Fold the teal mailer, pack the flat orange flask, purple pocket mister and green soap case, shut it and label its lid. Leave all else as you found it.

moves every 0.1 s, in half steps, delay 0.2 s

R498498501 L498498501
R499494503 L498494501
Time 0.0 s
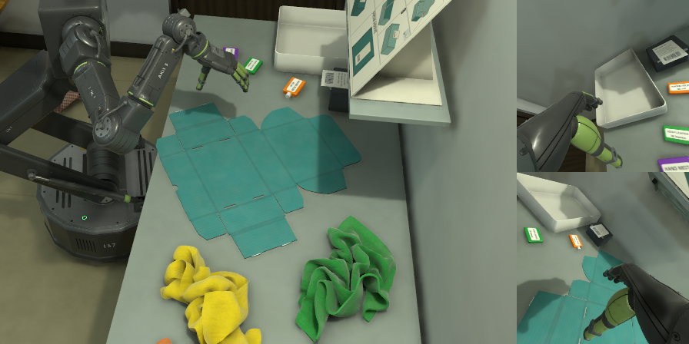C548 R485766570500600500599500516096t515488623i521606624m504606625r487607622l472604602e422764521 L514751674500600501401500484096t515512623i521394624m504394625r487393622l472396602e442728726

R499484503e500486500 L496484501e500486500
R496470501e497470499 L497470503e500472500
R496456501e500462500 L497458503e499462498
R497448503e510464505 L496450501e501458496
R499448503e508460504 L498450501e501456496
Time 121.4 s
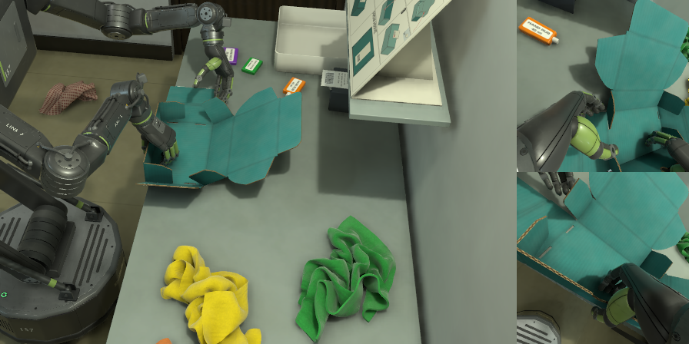C548 R442803541475597504596526490033t515521625i521566624m504571623r488568621l472570609e405744469 L475786586454548425423436506072t515497624i521409625m504409625r487409622l473410609e405767641

L495498455
L499502454
L504508456
L509512461
L508510474
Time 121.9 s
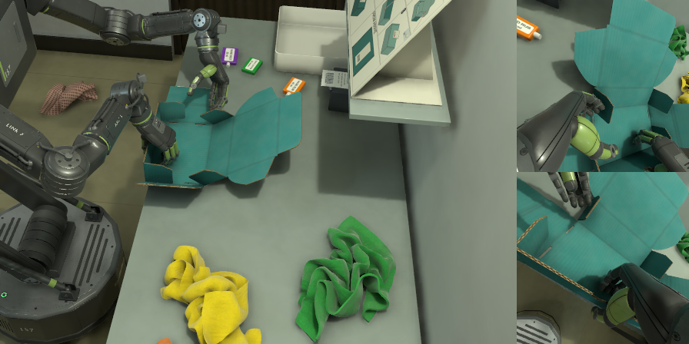C548 R442803541475597504596526490033t515521625i521566624m504571623r488568621l472570609e405744469 L472785574454548425423436507072t515497624i521409625m504409625r487409622l473410609e406769637

hold
L496494508i501500500
L493488522
L491488529
L492490531i500499500
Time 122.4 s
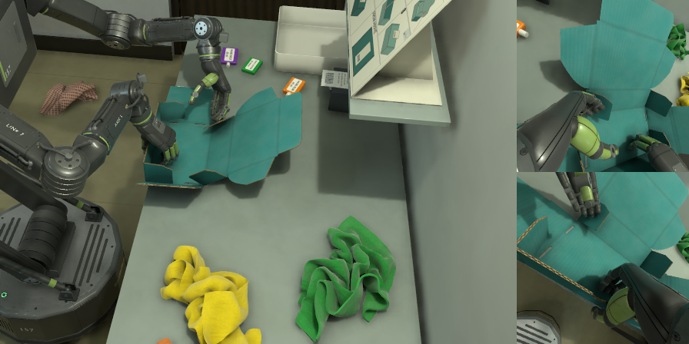C548 R442803541475597504596526490033t515521625i521566624m504571623r488568621l472570609e405744469 L473787569454548425423436507072t515497624i521410625m504409625r487409622l473410609e407769633

L496492531
L499494532
L501498532
L504502530
L507506527
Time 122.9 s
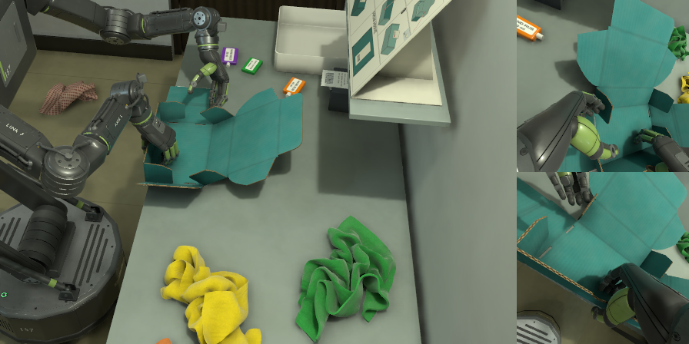C548 R442803541475597504596526490033t515521625i521566624m504571623r488568621l472570609e405744469 L472784578454548425423437507072t515497624i521410625m504409625r487409622l473410609e405769639

L512508528
L516510526
L517510524
L509506514
hold
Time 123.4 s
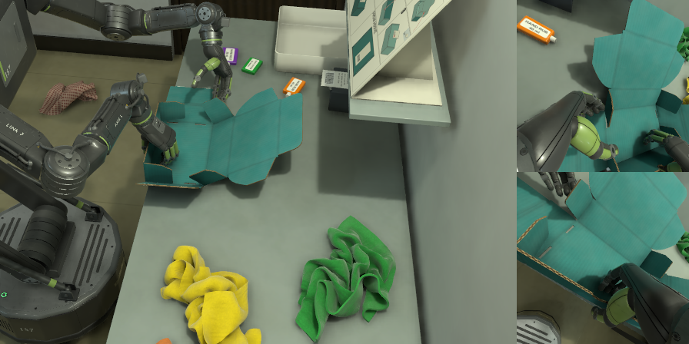C548 R442803541475597504596526490033t515521625i521566624m504571623r488568621l472570609e405744469 L475787586454548425423436507072t515497624i521409625m504409625r487409622l473410609e405767641

hold
L499498498
hold
L498488507t500510500i500490500m500491500r500491500l500493497
L494462530499502498500t500511500i499492501m500490500r500490500
L489448540497508491500i499493500
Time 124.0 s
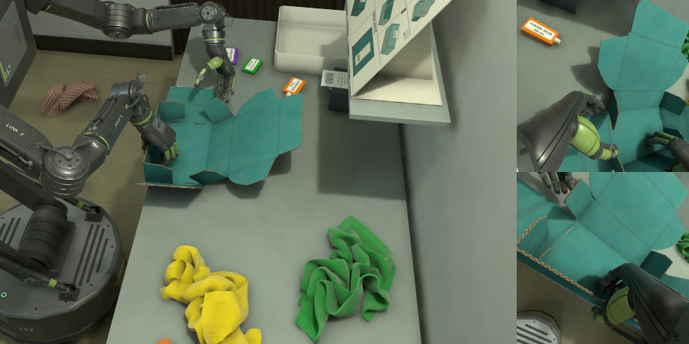C548 R442803541475597504596526490033t515521625i521566624m504571623r488568621l472570609e405744469 L476787588454548425423436507073t515497625i521409625m504409625r487408622l473410609e406766641

L485460524490522478500l499494497
L484476503485534469500l499494497
L487486492484536466500l499494497
L489490487482536466500
L488492485482536466500l499495498
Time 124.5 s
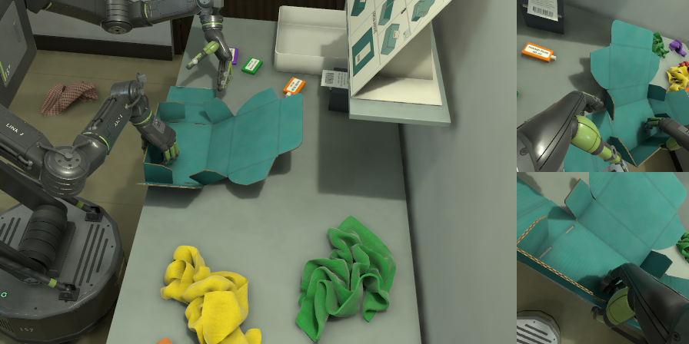C548 R442803541475597504596526490033t515521625i521566624m504571623r488568621l472570609e405744469 L473778594449551430416453526093t515508624i521399626m504399625r487399622l473404606e405765646

L488492485484536466500
L486492486484536466500
L486492486484536466500
L487492488484536466500
L486492486484538466500
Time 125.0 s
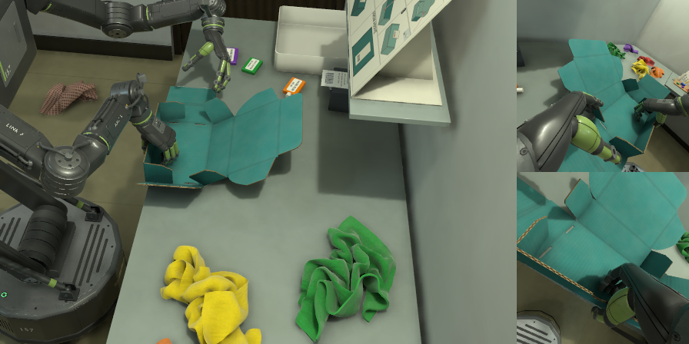C548 R442803541475597504596526490033t515521625i521566624m504571623r488568621l472570609e405744469 L470777591445557440421487560093t515508624i521399626m504399625r487399622l473400605e405766643

L486492486484538466500
L490500478484534467500
L496518459486526473500
L500528451491518482500
L502516470
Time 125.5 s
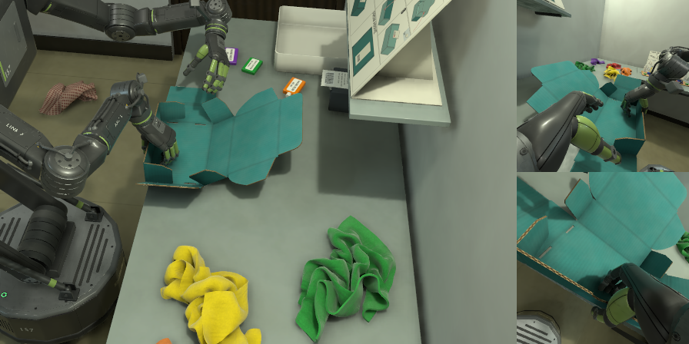C548 R442803541475597504596526490033t515521625i521566624m504571623r488568621l472570609e405744469 L467777586446567449447520582093t515508624i521399626m504399625r487399622l472400604e409765637

L501504491499502498500
hold
hold
hold
hold
Lt511493502i501494498m500498500
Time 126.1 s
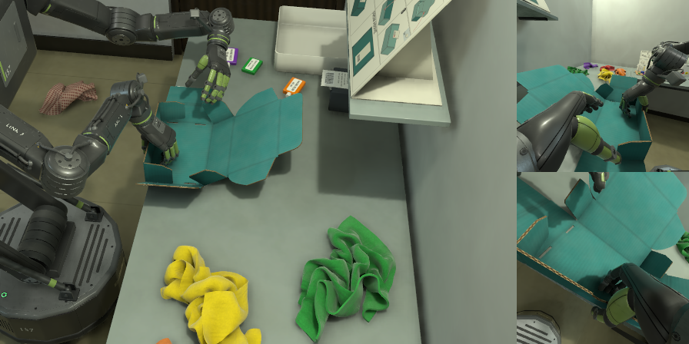C548 R442803541475597504596526490033t515521625i521566624m504571623r488568621l472570609e405744469 L468780581447568450453525584093t515508624i521399626m504399625r487399622l472400604e410765633

Lt542469498i502482492m500486499r500494499l499498499
Lt557440482i504472485m500467492r498484495l497496498
Lt542420462i505468478m500457481r496466484l492485489
Lt500420453m500471484r496468481l490481484
Lt481447467i502490490m500486489r497481487l492484485
Lt483477485i501496496m501493493r499490491l495492491
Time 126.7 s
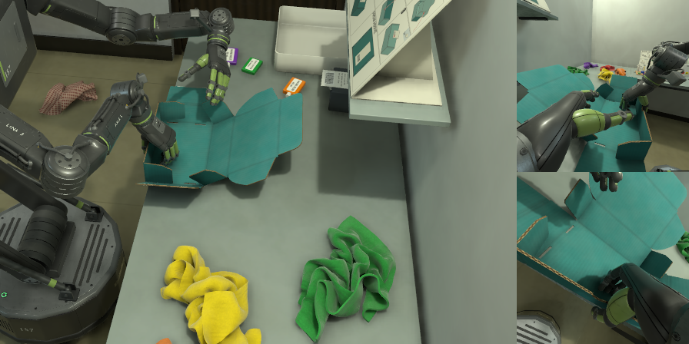C548 R442803541475597504596526490033t515521625i521566624m504571623r488568621l472570609e405744469 L468780581447568450453525584067t576450608i525370610m504365617r485379616l469394601e410765633

Lt491492495i500497496r499494494
Lt495497499i500497496m500496497l499497497
L505518490m500498498l499497496
L512542479m500499499
L513554472l499498497
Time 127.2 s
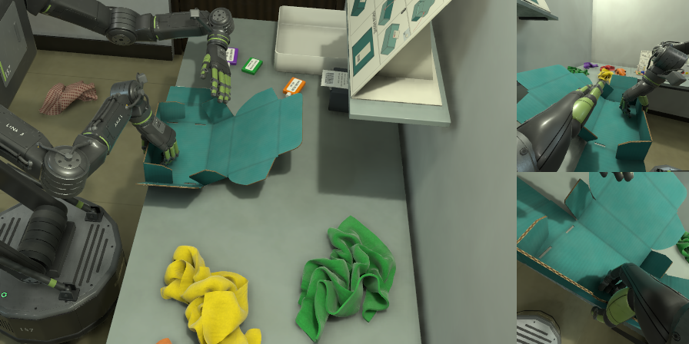C548 R442803541475597504596526490033t515521625i521566624m504571623r488568621l472570609e405744469 L468780581447568450453525584029t557397574i527358598m505348603r482356598l461381590e410765633

L513556472
L500546481499500496500t501500500
L481532494497502491500
L472520504493506481500t499500500
L468512507491510475500t497499500
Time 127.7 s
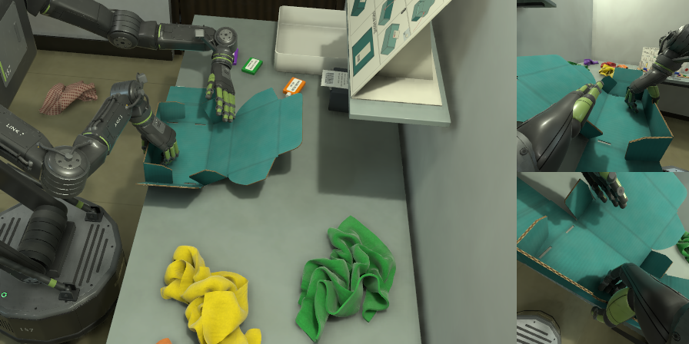C548 R442803541475597504596526490033t515521625i521566624m504571623r488568621l472570609e405744469 L470793575447568450453526584029t556396575i527357597m504347602r482355597l461380589e413764626

L468514507489512474500
L468518507488514472500t499499500l500498497
L470522506491514474500t502500500
L472524506493514473500l499498497
L474526505494512472500l498499497
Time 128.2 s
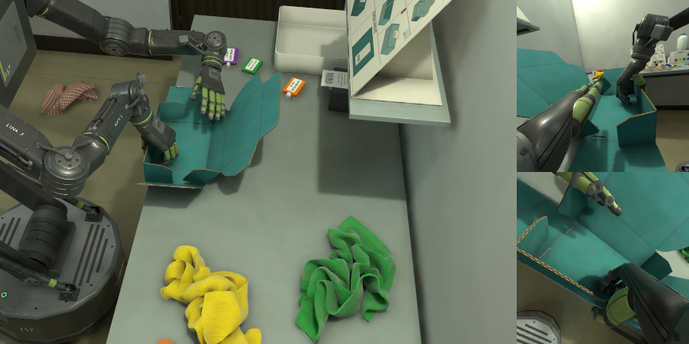C548 R442803541475597504596526490033t515521625i521566624m504571623r488568621l472570609e405744469 L464797577460575447469544585029t554396575i527357597m504347602r482355597l461378587e405773630

L476530504496510472500l498499497
L480532503496508472500l499499497
L482532502497506473500l499499497e473518514
L481526500499504485500l499499497
L483520500l498499497
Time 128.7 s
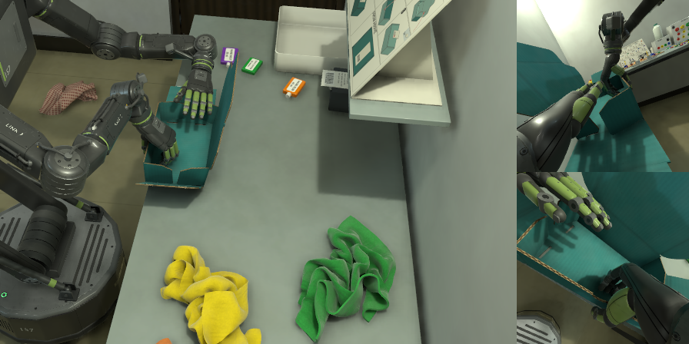C548 R442803541475597504596526490033t515521625i521566624m504571623r488568621l472570609e405744469 L459803578479581445493555583029t556396574i527357597m504347602r482355597l460376584e398779632

L486518496503502508500l498499496
L490522495503500509500l498499497
L492524488503500509500l498499497
L493522481l498500497
L494522483l498500498
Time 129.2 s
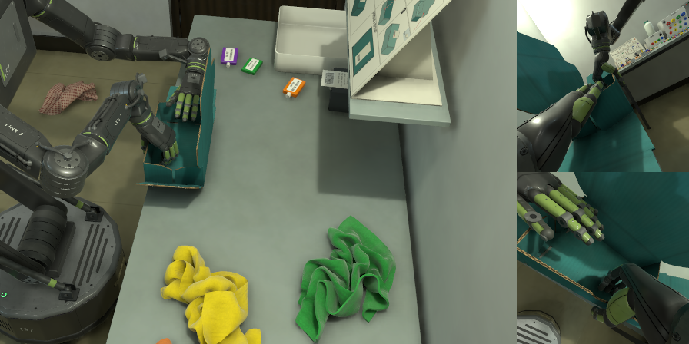C548 R441803541475597504596526490033t515521625i521567624m504571624r488568621l472570609e405744469 L456806578485582444499556583029t555396574i527357597m504347602r482355597l460373580e394781634

Ll498501498
Ll498501499
Rt500491500i500514502m500509502r500506500l500508500 Lt503502502l498500498
Rt500502500i500505502m500501502r500501500l500499500 Ll499503502
Rt500493500i500515502m500511502r500510500l501511500
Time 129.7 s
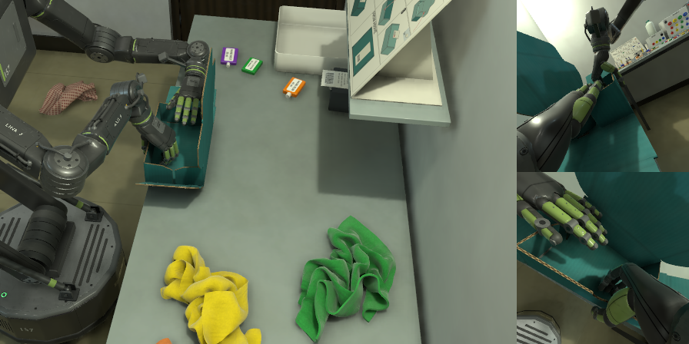C548 R442803541475597504596526490033t515521625i521566624m504571623r488568621l472570609e405744469 L456807575484582444498556583028t554394572i527357597m504347602r482355597l458372576e394782633

R492512496t500493500i500517502m500512502r500511501l501513499 Lt502503504l500504505
R492500496t500485500i500521501m500517502r500515501l501515499 Ll501503505
R496488495t500483500i500523501m500522502r500516500l500515497 Lt502503504
R501478496t500485500i500524501m500518501r500517499 Lt502503504l501502505
R497462497499498503500i500518499m500516499r500511499l500507497 Lr500501501l501502505
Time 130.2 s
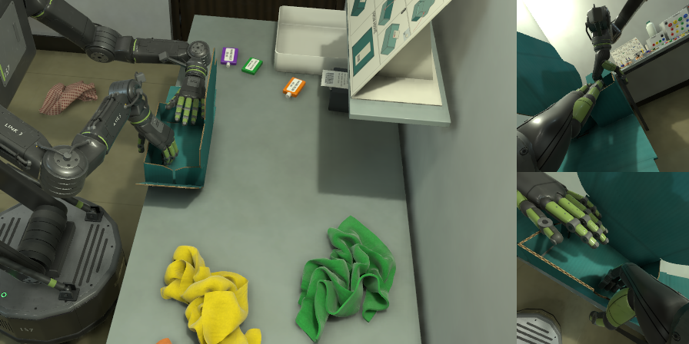C548 R440803541474596504596527490051t515510625i521574625m504578624r487582622l473586609e405744469 L456807575483581445497556583029t556396573i527357597m504347602r482355597l458375579e394782633

R490442497i500507499m500507499l500504498 Lt500503504
R482418498502494499500m500502500e504458488
R472396499503492497500i500499500e503448484 Lt500502503
R470412504516486490500e487462464 Lt501502503r500499499l499503504
R472454510532480482500m500499500e463502443 Ll499503505
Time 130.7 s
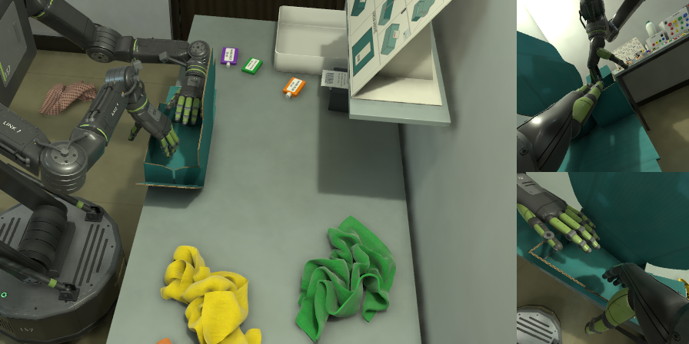C548 R438790540473596503596527492090t515495625i521599625m504600625r487599622l473597606e406737467 L456806575484581444498556583030t555397575i527357597m504347602r482356598l460375581e394782633

R472484512543478476500e444528433 Lt501502502l499504505
R475496513544478474500e434540432 Ll499506507
R477500514546476473500e427540437 L496522499t502501501l499507508
R478500516546476473500e422540443 Lt501501501
R477500514546478473500 L494522500503500508500t502501501l498505505
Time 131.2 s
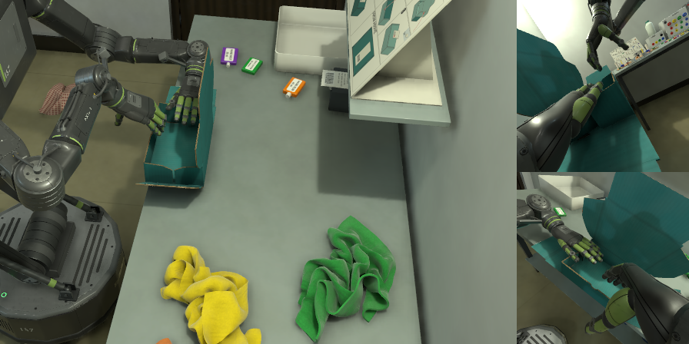C548 R432777544488595527599509514089t515495625i521599625m504599625r487599622l473597606e395738453 L456806575484582444498556583030t554396575i527357597m504347602r482355597l461376584e394782633

R479500514546478473500 Lt502501501
R481504513546478473500
R481504513546480473500 Lt503502501
R477508502538488476500 Lt503502501l498503503
R473514484529498481500 Lt502502501
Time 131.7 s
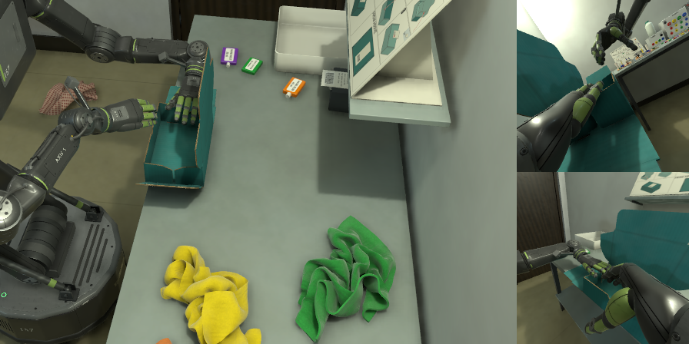C548 R426777549501577563591473532089t515495625i521599625m504599625r487599622l473597606e375748440 L456806575485581444499557582029t556396575i527357597m504347602r482355597l461379587e394782633

R472518476524506485500 Ll497502503
R472520474521508486500 Lt502501501
R471522472519510487500 Lt504502501
R472524468517514488500 Lt502501501l498504504
R473528465516516490500 Ll499505505
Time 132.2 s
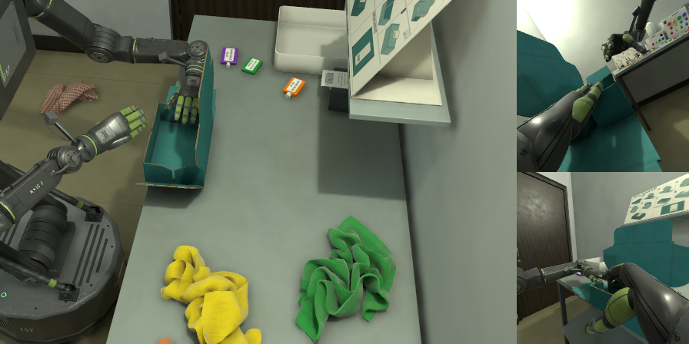C548 R419780545512556582583449523089t515495625i521599625m504599625r487599622l473597606e352761438 L456806575485581444499557582030t556397575i527357597m504347602r482355597l460376584e394782633

R472528463516514490500
R472528463515514488500
R482532449518524490500
R492542424525536491500e396526566
R511548405528546496500 Ll499503503
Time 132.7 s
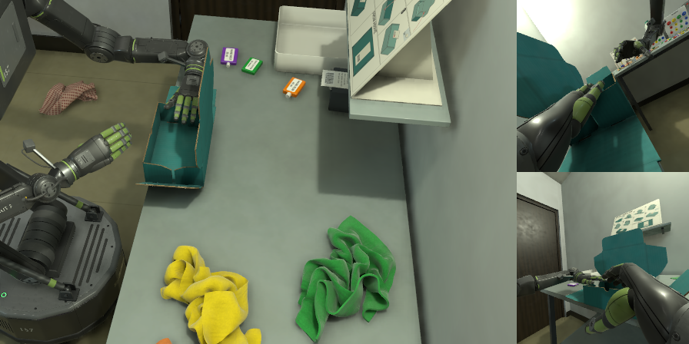C548 R411786535529541586578437504089t515495625i521599625m504599625r487599622l473597606e323771446 L456805575486581444499557582030t558397575i527357597m504347602r482355597l459377586e394782633

R535546401526550501500 Lt499500500
R550542402525550506500
R555540402526550508500 Lt499500500l500503502
R542530428521538505500 Lt499500500l500503502
R524514470510518503500 Ll500503501
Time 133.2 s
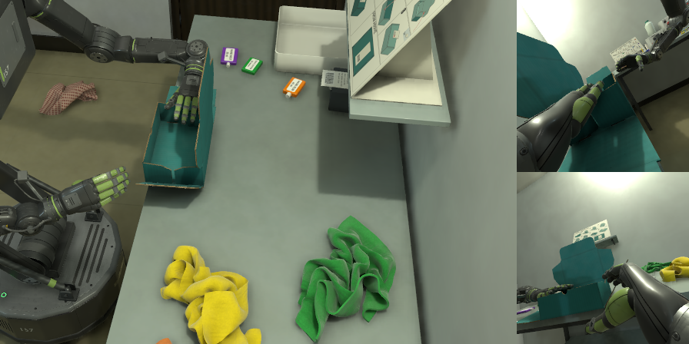C548 R417797510564521574568439459089t515495625i521599625m504599625r487599622l473597606e303780466 L456805575486581444499557582030t556397575i527357597m504347602r482355597l459377586e394782633

Lt499500500l499502501
Ll499501499
Lt501501502l499501499
Ll498500499
Ll499502503
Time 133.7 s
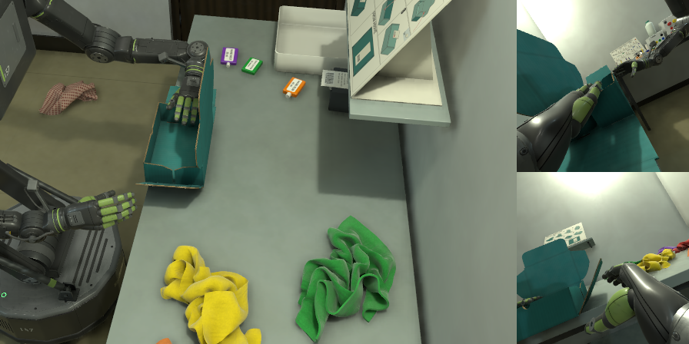C548 R422800500575517564561445443089t515495625i521599625m504599625r487599622l473597606e303785474 L456806575484581444498556583028t552395573i527357597m504347602r482355597l460377584e394782633

R506500504 Lt502502503
Lt502502503l500503505
Lt503503502
Lt503503502l499503504
Lt503502502l499504504
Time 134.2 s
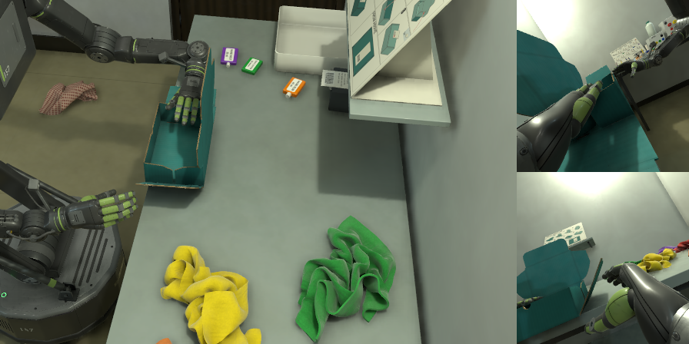C548 R423800500575517564561445443089t515495625i521599625m504599625r487599622l473597606e303785475 L456806575484581444498556583029t555395574i527357597m504347602r482355597l460376583e394782633

Ll499502503
L500520500
L504520501l498502503
L504520501l498504505
Ll498505506
